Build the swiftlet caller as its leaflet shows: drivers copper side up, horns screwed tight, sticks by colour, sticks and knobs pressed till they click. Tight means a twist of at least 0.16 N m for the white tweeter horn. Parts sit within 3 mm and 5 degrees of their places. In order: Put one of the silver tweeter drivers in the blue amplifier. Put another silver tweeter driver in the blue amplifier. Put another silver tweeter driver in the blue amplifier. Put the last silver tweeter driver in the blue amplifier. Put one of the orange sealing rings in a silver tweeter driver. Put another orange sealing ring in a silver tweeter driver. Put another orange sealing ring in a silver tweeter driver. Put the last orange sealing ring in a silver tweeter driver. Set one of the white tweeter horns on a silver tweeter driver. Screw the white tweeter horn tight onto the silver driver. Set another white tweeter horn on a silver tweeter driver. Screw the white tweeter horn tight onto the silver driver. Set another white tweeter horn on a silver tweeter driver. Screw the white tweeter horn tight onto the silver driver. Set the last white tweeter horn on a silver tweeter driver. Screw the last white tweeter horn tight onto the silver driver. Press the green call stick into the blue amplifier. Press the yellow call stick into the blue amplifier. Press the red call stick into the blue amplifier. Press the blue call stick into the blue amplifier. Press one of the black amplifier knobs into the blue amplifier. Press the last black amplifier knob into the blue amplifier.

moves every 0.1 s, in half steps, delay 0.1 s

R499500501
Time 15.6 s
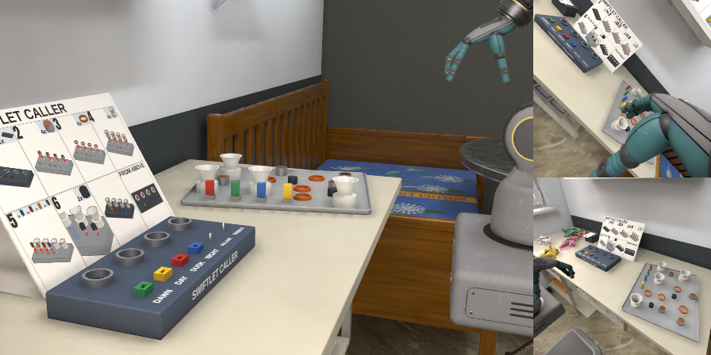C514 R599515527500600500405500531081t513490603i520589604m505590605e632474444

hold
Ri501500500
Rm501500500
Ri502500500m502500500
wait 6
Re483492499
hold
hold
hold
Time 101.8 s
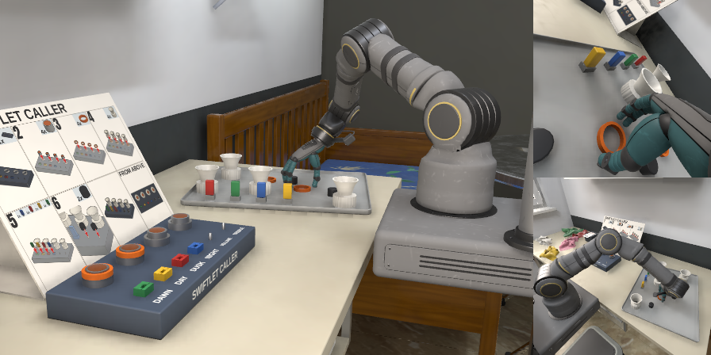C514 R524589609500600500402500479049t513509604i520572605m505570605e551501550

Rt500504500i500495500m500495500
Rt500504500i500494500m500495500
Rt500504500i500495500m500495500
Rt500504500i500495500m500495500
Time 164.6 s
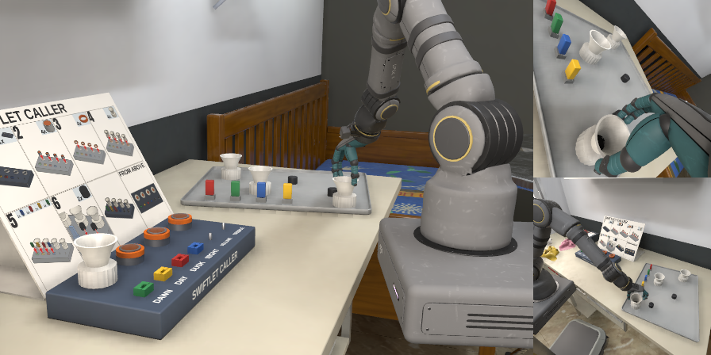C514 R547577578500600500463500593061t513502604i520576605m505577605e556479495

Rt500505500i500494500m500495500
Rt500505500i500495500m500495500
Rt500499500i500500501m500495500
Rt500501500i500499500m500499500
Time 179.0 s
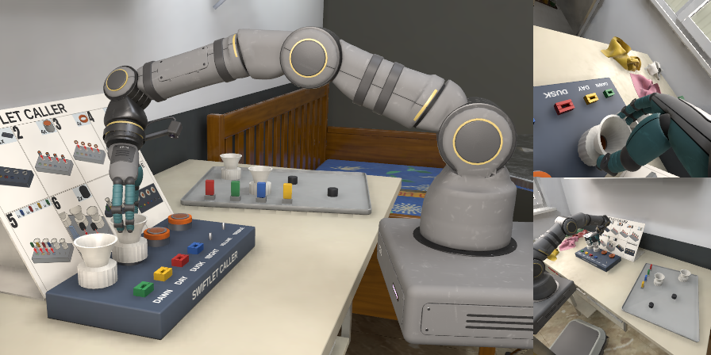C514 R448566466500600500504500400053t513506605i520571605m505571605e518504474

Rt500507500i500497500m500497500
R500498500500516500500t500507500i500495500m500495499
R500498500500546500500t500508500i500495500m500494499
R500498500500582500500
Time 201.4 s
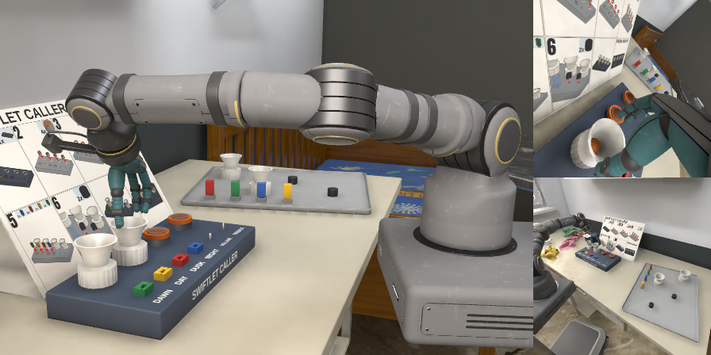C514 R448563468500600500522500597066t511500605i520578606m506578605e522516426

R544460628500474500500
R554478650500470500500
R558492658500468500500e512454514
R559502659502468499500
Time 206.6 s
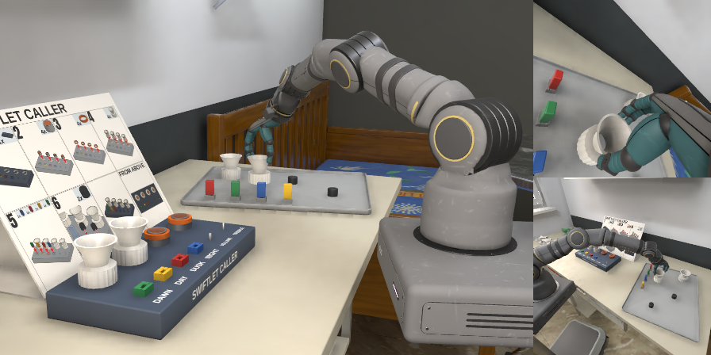C514 R496568600500600500430500572053t513507605i520573606m506571605e541508510

R460412392500438500500i500495500m500495500
R453440371498428501500t500507500
R449462359497420499500
R445478352497418499500e506454456
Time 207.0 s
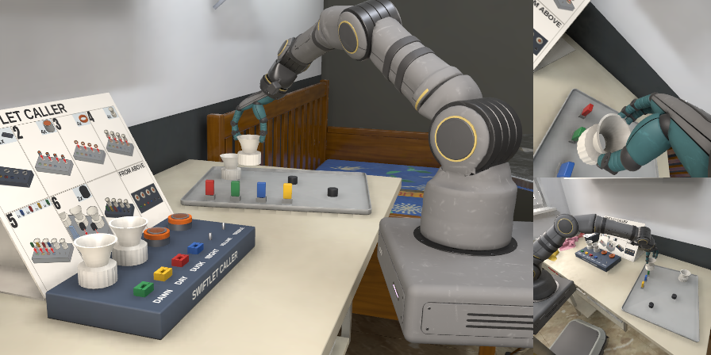C514 R490554582500600501410499544052t513507605i520572606m506571605e543494503

R444486350499416498500e501464461
R444492350500416500500e497474465
R447494351498414501500e495480469
R447496351498414501500
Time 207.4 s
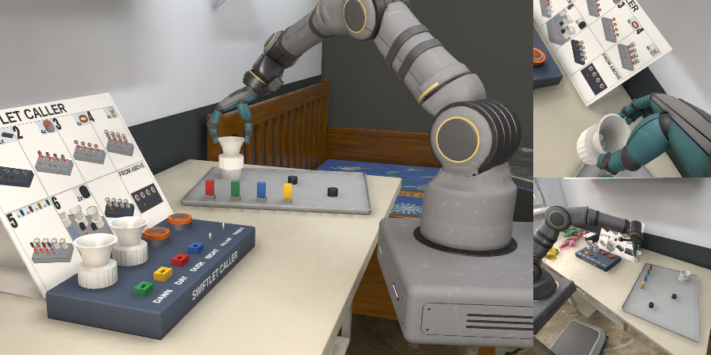C514 R481551558500600501400500498052t513507605i520572606m506571605e544486496

R447494351497414499500
R447494351499416498500
R446494350499416498500
R446494350497416499500
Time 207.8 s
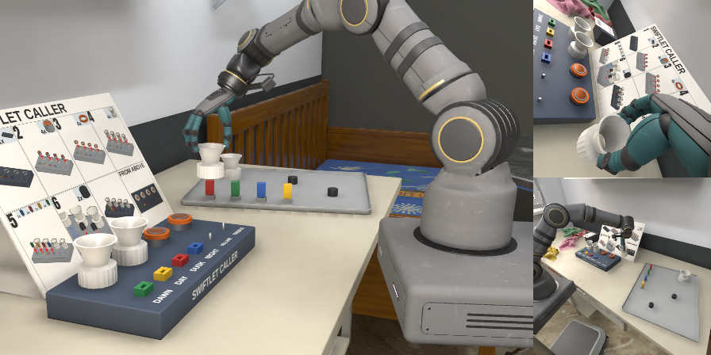C514 R472550533500600501413500451052t513507605i520572606m506571605e542484491

R445496352498416501500
R446500354498416501500
R447508356500416500500
R451520363499422498500
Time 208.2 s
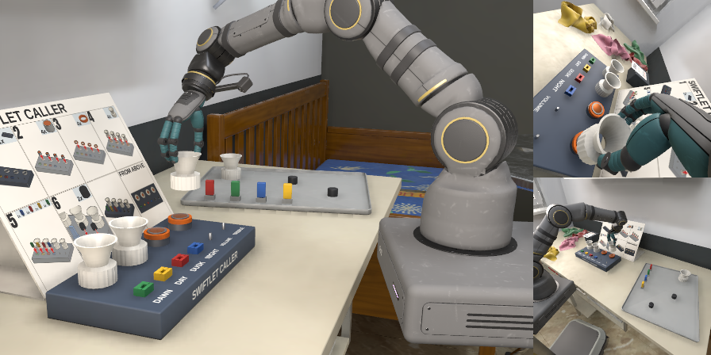C514 R462550509500600500446500416052t513507605i520572606m506571605e536486487

R456536376499430498500
R469548408498448501500
R479554441498466501500
R489540472
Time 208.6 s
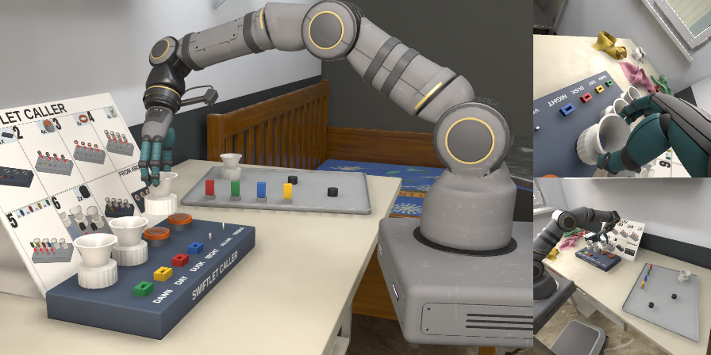C514 R455556490500600500482500402052t513507605i520572606m506571605e527494484

hold
R499506498
hold
hold
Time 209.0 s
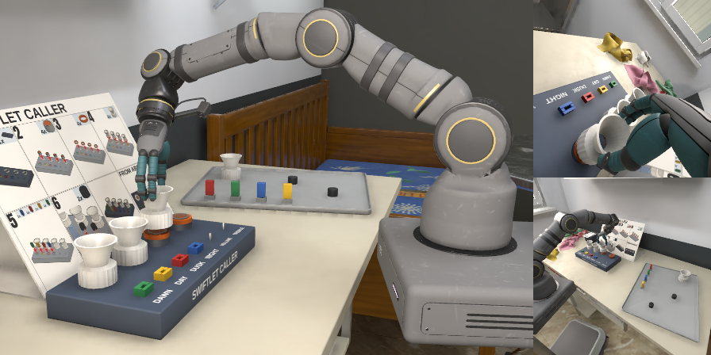C514 R454560487500600500486500401052t513507605i520572606m506571605e525497483

hold
hold
R503500501
hold
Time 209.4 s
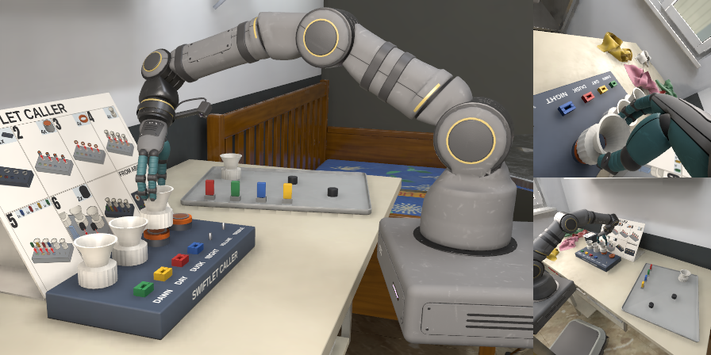C514 R454560487500600500486500401052t513507605i520572606m506571605e525497483

hold
R501498502
hold
hold
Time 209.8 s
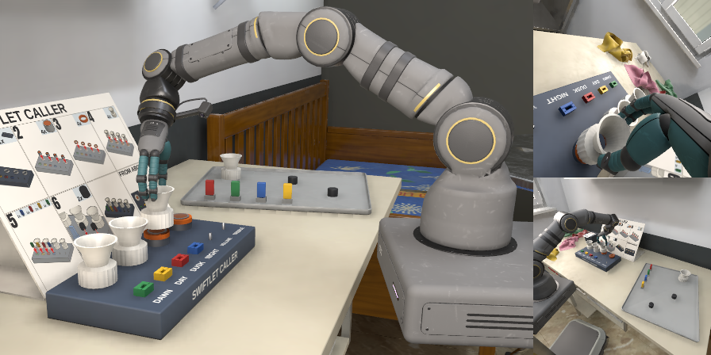C514 R454560487500600500486500401052t513507605i520572606m506571605e525497483

R498504501
R498508501
R498512501
R498512501
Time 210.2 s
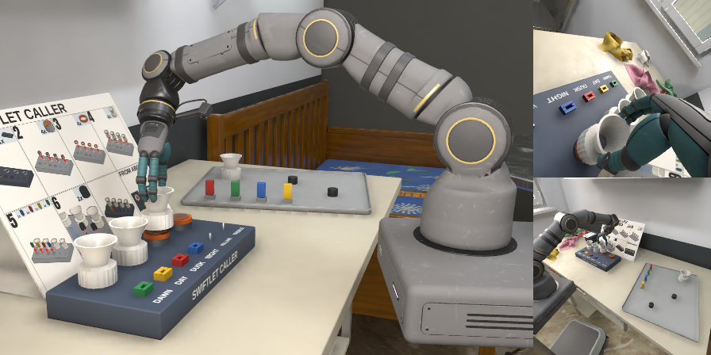C514 R454561487500600500486500401052t513507605i520572606m506571605e525497483

R500512500
R500512500
R500514500
R500516500
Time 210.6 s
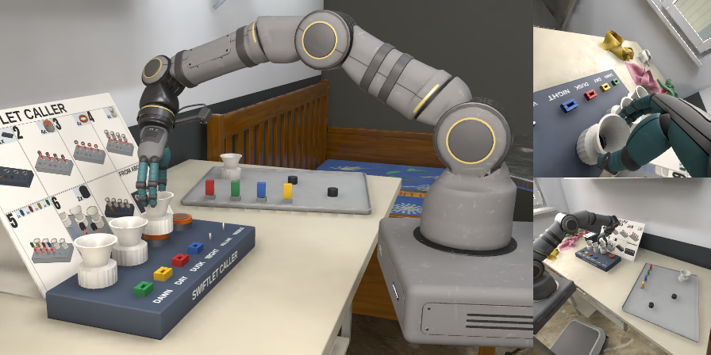C514 R454563487500600500486500401052t513507605i520572606m506571605e524498483

R500514500
R500512500t499508499i499496499m500496499
R501510502t499508499i499496499m500495499
R501508502i500495500m500494499
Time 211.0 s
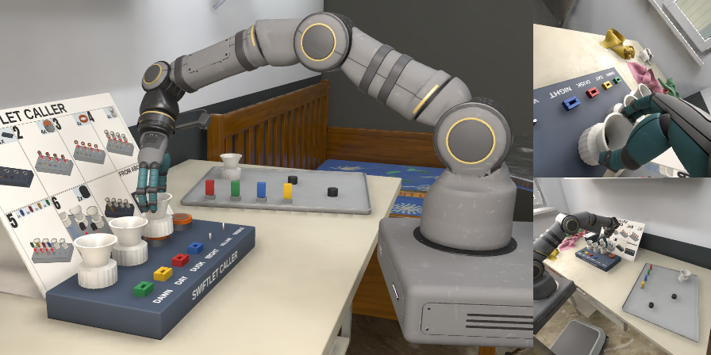C514 R454565487500600500486500401046t512511604i520569605m506569605e524499484

hold
R500502500
Rt501507500
hold
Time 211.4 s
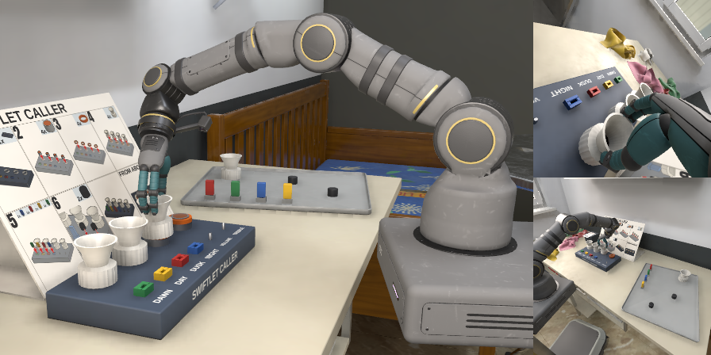C514 R454566487500600500486500401045t512511604i520568605m506568605e524499484

hold
R500490500
R500482500
R500474500
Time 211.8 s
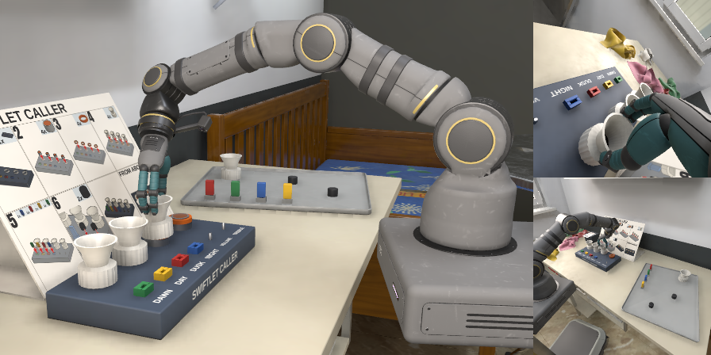C514 R454566487500600500486500401045t512511604i520568605m506568605e524499484

R500474500
R500474500
R500476500
R501482502
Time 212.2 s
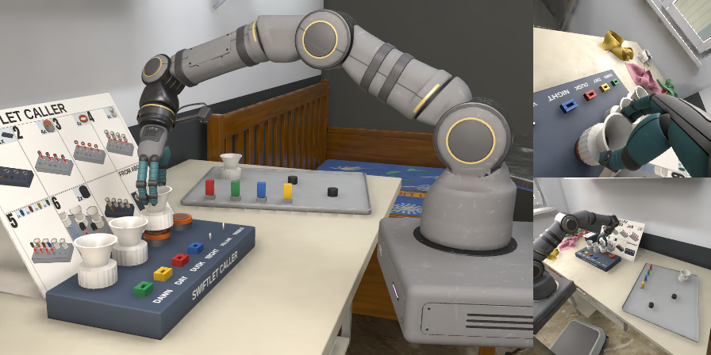C514 R454562487500600500486500401045t512511604i520568606m506568605e524498483

hold
hold
R500498500
hold
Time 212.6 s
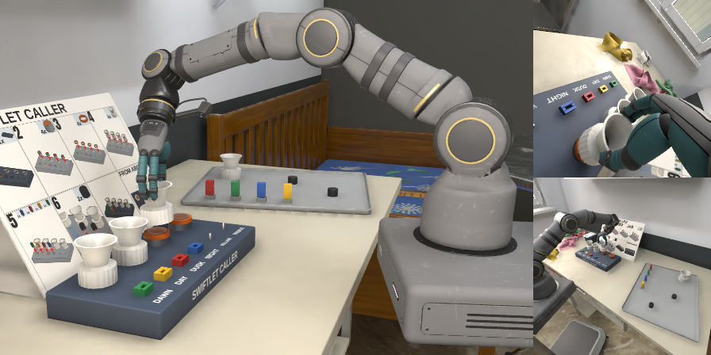C514 R454560488500600500486500401045t512511604i520568606m506568605e525497483

hold
hold
R503498501498500505500
R504500500494500510500
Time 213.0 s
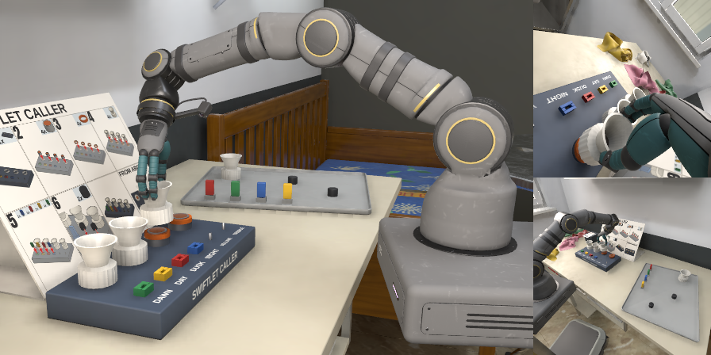C514 R454560487500600500486500401045t512511604i520568606m506568605e525497483

R504506500
R503514501
R500520500
R500522500
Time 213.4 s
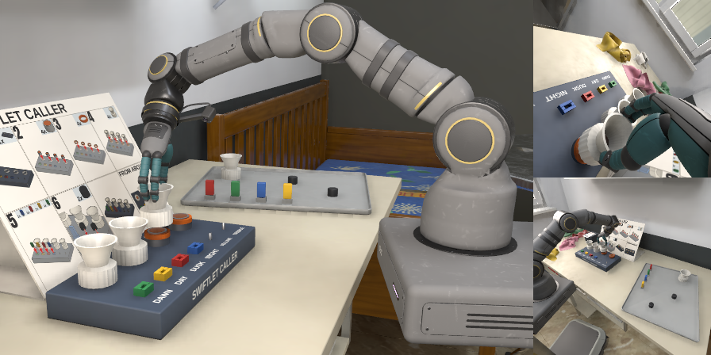C514 R455561487496600497486497401045t512511604i520568606m506568605e526496484

R500520500
R500518500
R500516500
R500514500
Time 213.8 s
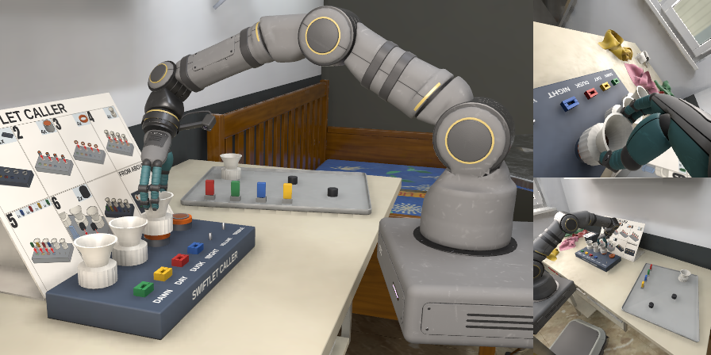C514 R454565487495600497486497401045t512511604i520568606m506568605e526497484

R501514502t501508499i499496499m500495499
R501512502
R501510502t501507499i499496499m500494499
R500508500
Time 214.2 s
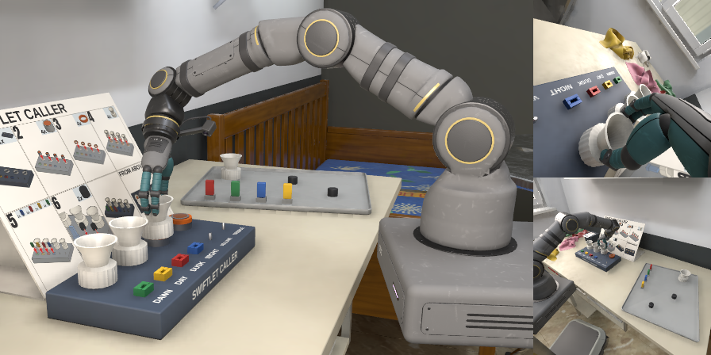C514 R455567487496600497486496401042t513513604i520567605m506567605e525498485

hold
hold
hold
R500492500e498496492
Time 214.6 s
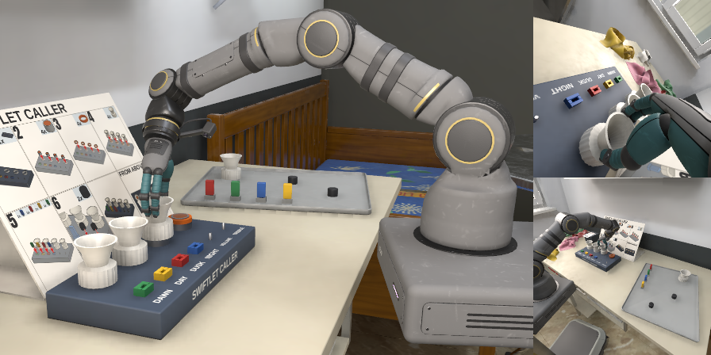C514 R455568487495600497486497401041t513513604i519566605m506566605e525498485

R500480500
R500470500
R500466500
R500466500
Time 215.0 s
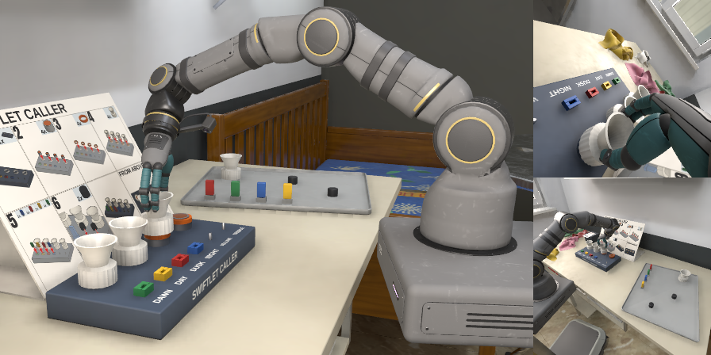C514 R455565487495600497486497401041t513513604i519566605m506566605e525497484

R500468500
R500476500
Rt499507500i500497501
hold
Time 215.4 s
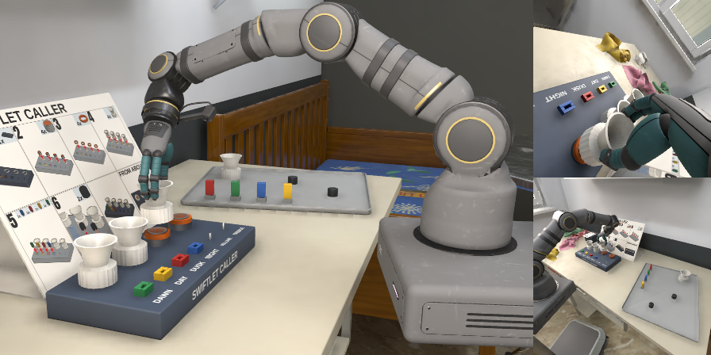C514 R455560487495600497486497401041t513513604i519566605m506566605e526495483

hold
hold
R508488498
R521478493498500501500
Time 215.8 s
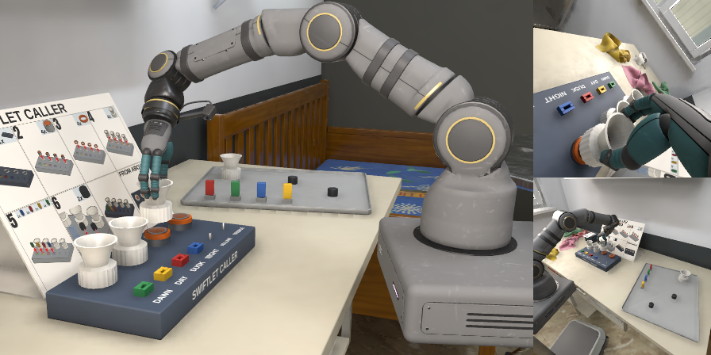C514 R455560487496600497486497401042t512512604i520567606m506566605e526495483

R549474485
R576482477
R598492472
R608504469
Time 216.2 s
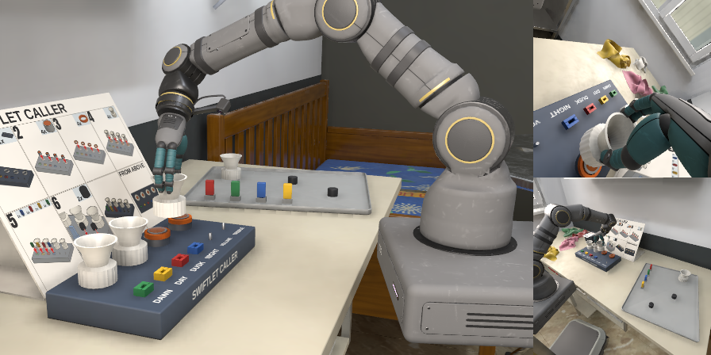C514 R463557484495600497486496401042t512512604i520567606m506566605e532487481

R613514469497500499500
R612524467
R606536470
R598550472497498499500
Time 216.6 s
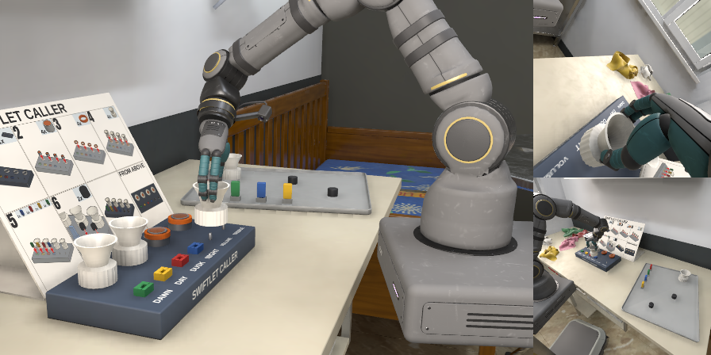C514 R481559479494600496485495401042t512512604i520567606m506566605e544476477

R581568477
R559580482
R533578489
R514566497
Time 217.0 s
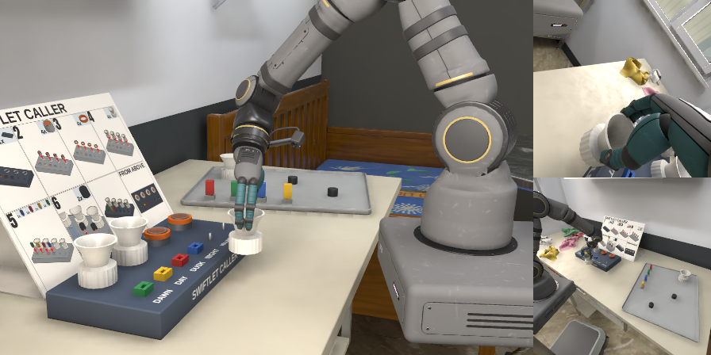C514 R494570475494600495486494401042t512512604i520567606m506566605e549473476

R504548500
R500536500
R500526500
R498518501t501506500i499497500m500497500
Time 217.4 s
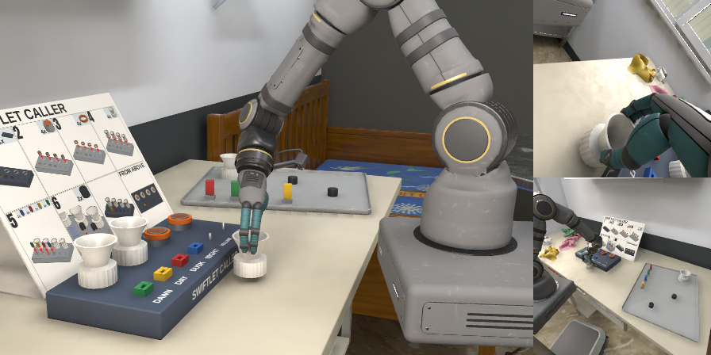C514 R495579474495600494486494401042t512512604i520567606m506566605e545476478

R498510501t500502500i500499500m500499500
Rt500499500i500501500m500501500
R500502500t500499500i500501500
Rt500498500i500502500m500502500
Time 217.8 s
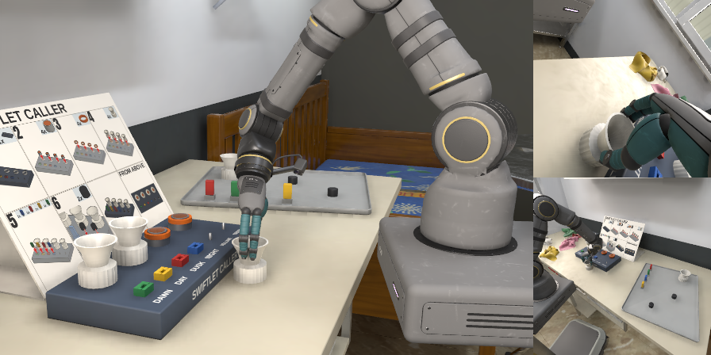C514 R495581474495600495486494401044t512511604i520568606m506567606e544477479

Rt500498500i500502500m500502500
Rt500494500i500506500m500506500
Rt500489500i500510500m500511500
Rt500489500i500510500m500511500
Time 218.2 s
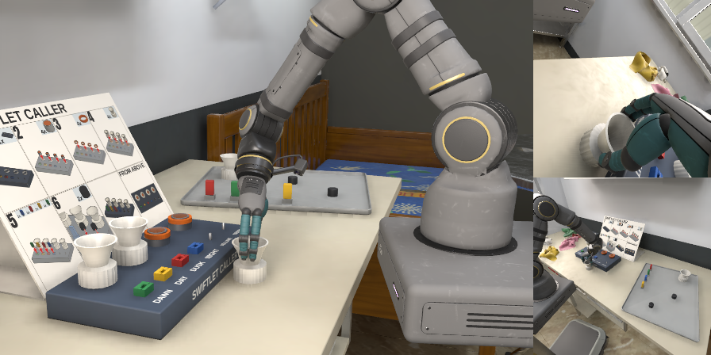C514 R495581474495600495486494401052t512507605i520572606m506571606e544477479

hold
hold
hold
hold
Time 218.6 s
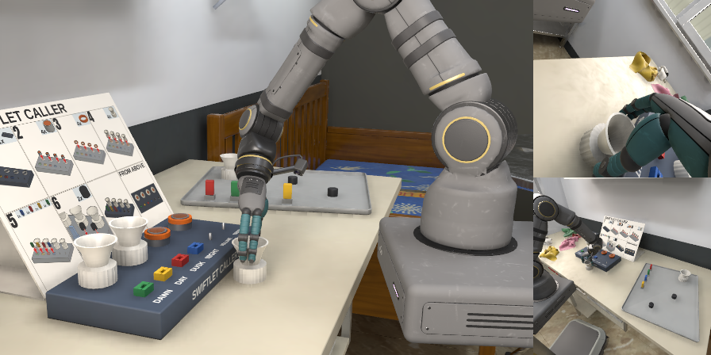C514 R495581474495600495486494401070t512498604i520581606m506581606e544477479

hold
hold
hold
hold
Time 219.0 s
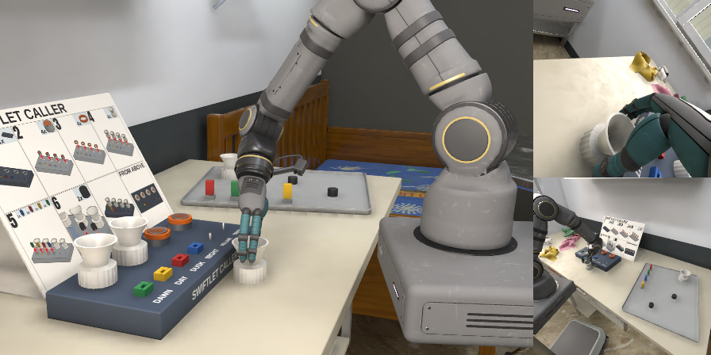C514 R495581474495600495486494401071t512497604i520581606m506581605e544477479

hold
R500496500
R500490500
R498474501
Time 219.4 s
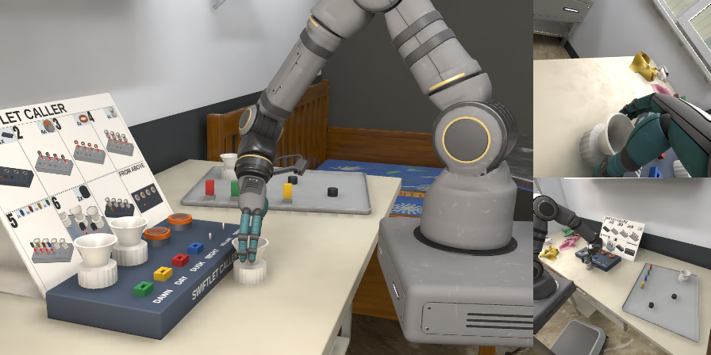C514 R495581474495600495486494401071t512497604i520581606m506581605e544477479

R498458501502500499500
R496446502506500494500
R496446500510500490500
R496462500510500490500
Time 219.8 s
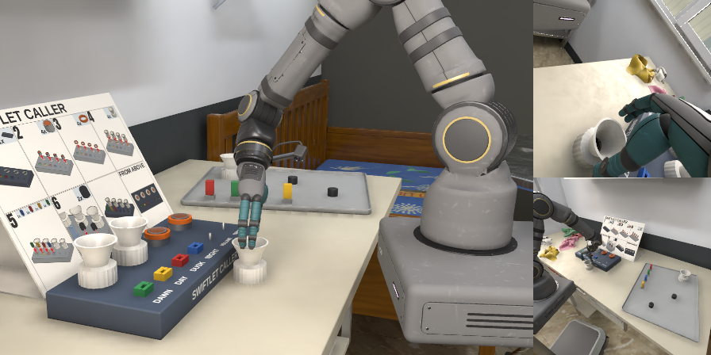C514 R495574475496600496486496401071t512497604i520581606m506581605e547474477

hold
hold
hold
hold
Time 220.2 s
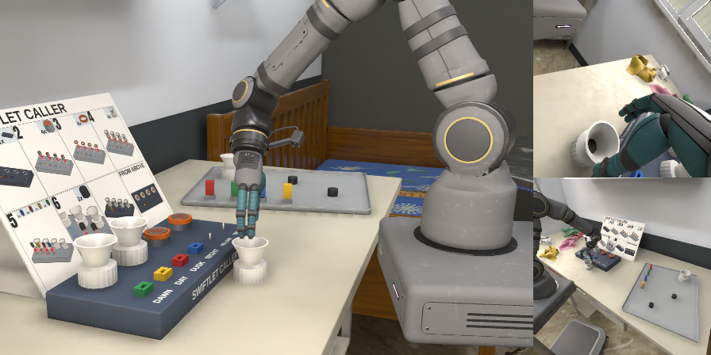C514 R495570475500600500486500401071t512497604i520581606m506581605e549473475

hold
hold
hold
R499500498
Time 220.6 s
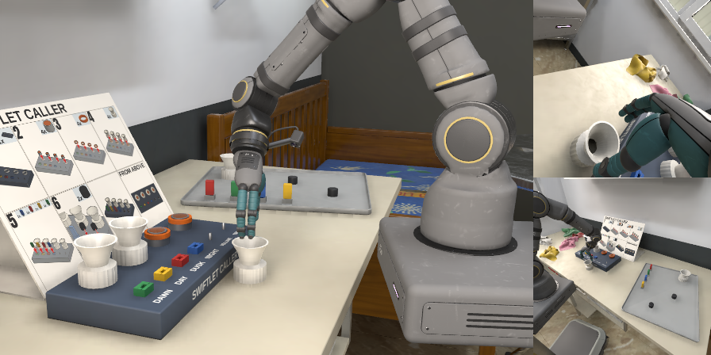C514 R495570475500600500486500401071t512497604i520581606m506581605e549473475

hold
hold
R500512500
R498524501
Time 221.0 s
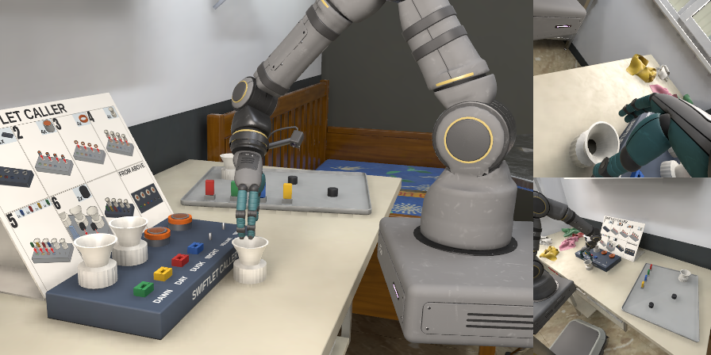C514 R495570474500600500486500401071t512497604i520581606m506581605e549473475

R498534501
R498536501t500503500i500499500m500498500
R500530500t500505500i500497500m500495500
R500522500
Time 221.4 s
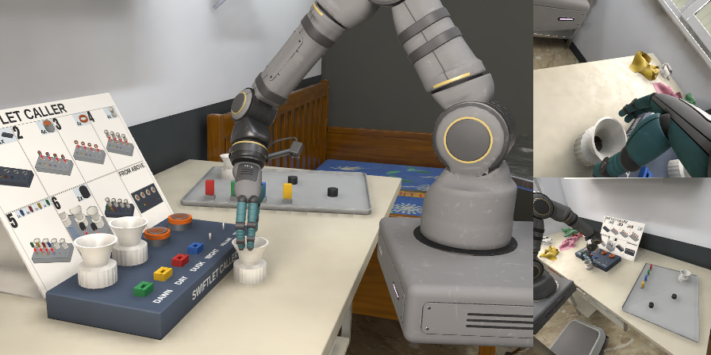C514 R495576474500600500486500401068t512499605i520580606m506580605e546474476

R500514500t500505500i500497500m500495500
Rt500505500i500497500m500495500
Rt500505500i500497500m500495500
Rt500505500i500497500m500495500
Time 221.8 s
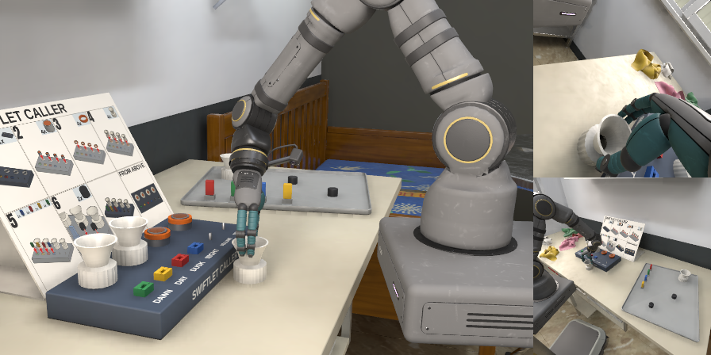C514 R495578474500600500486500401057t512505605i520576606m506573606e545476477

Rt500504500i500497500m500495500
Rt500499500i500497500m500500499
Ri500497500
R498494501i500497500m500501500
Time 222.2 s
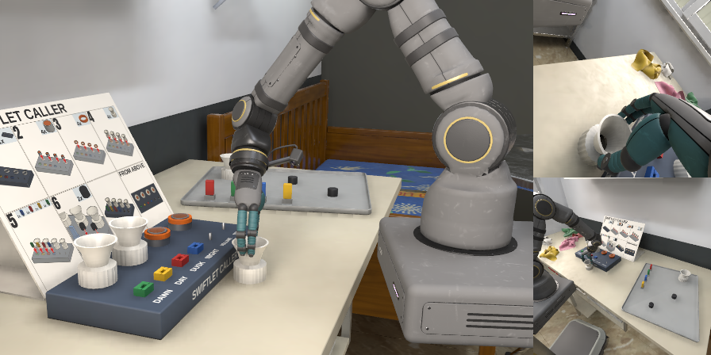C514 R495578474500600500486500401054t513506604i520573606m506571605e544476477

R498474501i500497500
R496448502t500502500i500501500m500499500
R490414503t501507500i500499500m500497500
R480388506t501510500i500498500m500496500
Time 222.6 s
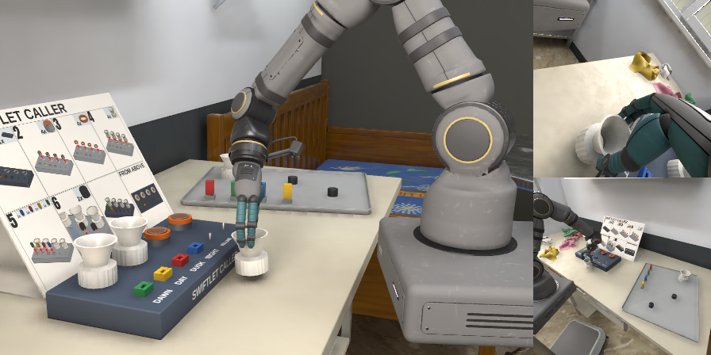C514 R494573475500600500486500401054t512505604i520572606m506572605e546474476

R461374512i500496500
R438378520499500498500t500508500i500495500m500495499
R410402528m500494499
R386432537
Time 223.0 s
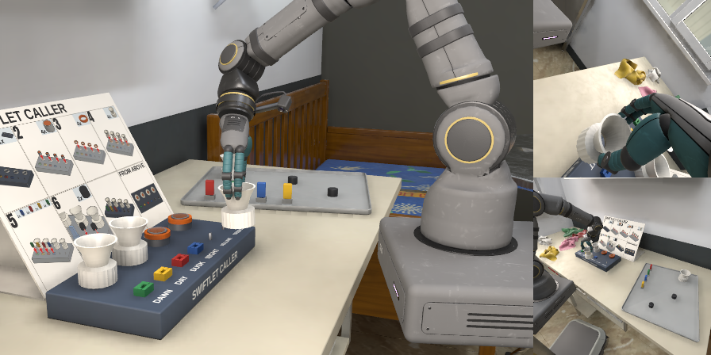C514 R487553477500600500486500401051t513508605i520571606m506571605e551471473

R370470541e405566531
R363500542
R375534538
R393558533
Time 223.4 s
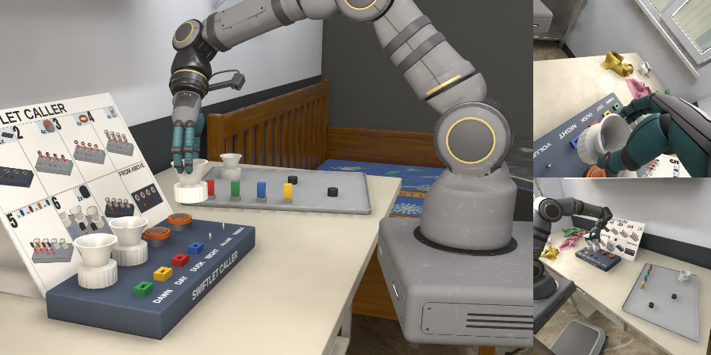C514 R467548483501600500486500401051t513507605i520571606m506570605e538480478

R426570524
R457566514
R480546506
hold
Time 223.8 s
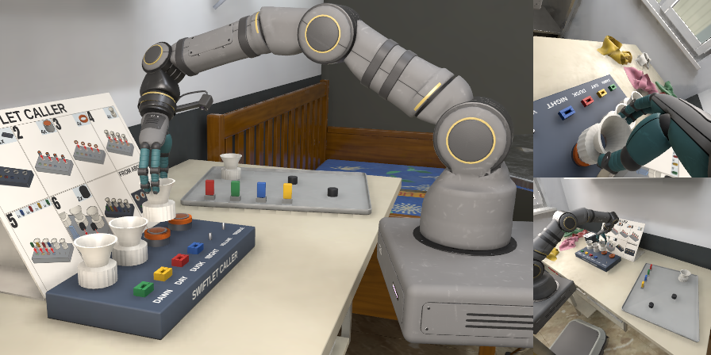C514 R455558487501600500486500401051t513507605i520571606m506570605e525496483

R498508501
hold
hold
R498504501
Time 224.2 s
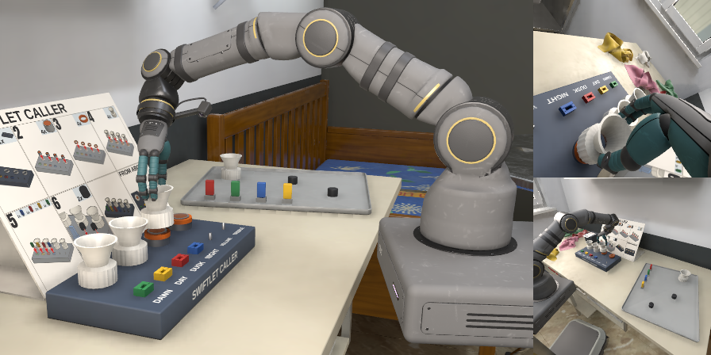C514 R454560487500600500486500401051t513507605i520571606m506570605e525497483

R496508502
R496514502
R498514501
R500514500
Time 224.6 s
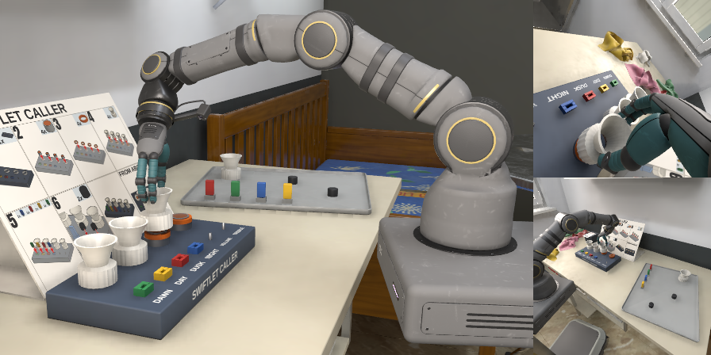C514 R454562487500600500486500401051t513507605i520571606m506570605e524498483

R500514500
R500514500
R500514500
R501514502
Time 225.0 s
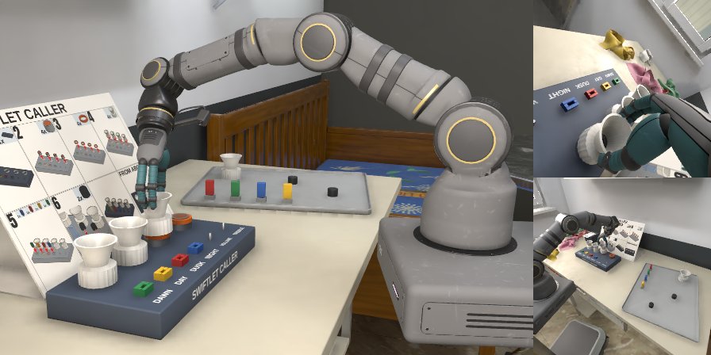C514 R454564487500600500486500401048t513509605i520570606m506570605e524499483

R501512502t500508499i499496499m500494499
R500512500i499495499m500494499
R500510500t500507499i499495499
Ri500496500m500495500
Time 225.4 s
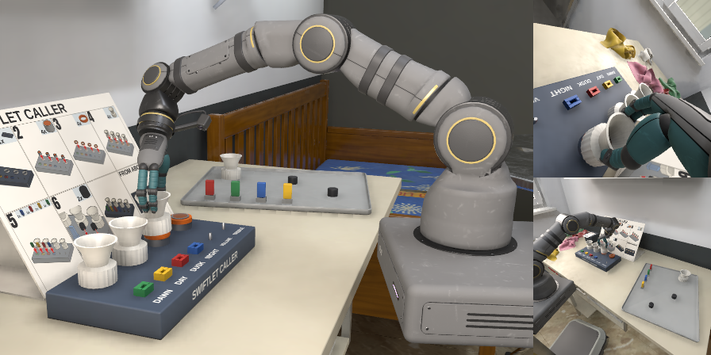C514 R454566488500600500486500401040t513513604i519566605m506566605e523499484

hold
hold
hold
R500498500
